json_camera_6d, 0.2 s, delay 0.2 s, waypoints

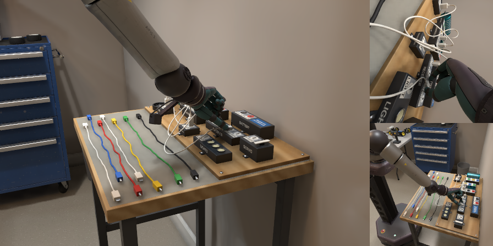R 101 3 926, 73 61 31, -12 -34 93, 9, tips 14 30 124, 15 65 126, 7 43 74, -10 40 66, -22 39 60. Base. Camera 1190, -2 -94 -34
{"arm": {"position": [0.101, 0.003, 0.926], "rotation": [-0.677, 0.714, 0.178, -0.115, -0.342, 0.933], "gripper": 0.009, "thumb": [0.014, 0.030, 0.124], "index": [0.015, 0.065, 0.126], "middle": [0.007, 0.043, 0.074], "ring": [-0.010, 0.040, 0.066], "little": [-0.022, 0.039, 0.060]}, "base": [0.000, 0.000, 0.000]}

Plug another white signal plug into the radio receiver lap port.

{"arm": {"position": [0.101, 0.009, 0.928], "rotation": [-0.677, 0.714, 0.179, -0.115, -0.343, 0.932], "gripper": 0.007, "thumb": [0.015, 0.032, 0.124], "index": [0.015, 0.062, 0.126], "middle": [0.007, 0.043, 0.074], "ring": [-0.010, 0.040, 0.065], "little": [-0.021, 0.039, 0.060]}, "base": [0.000, 0.000, 0.001]}
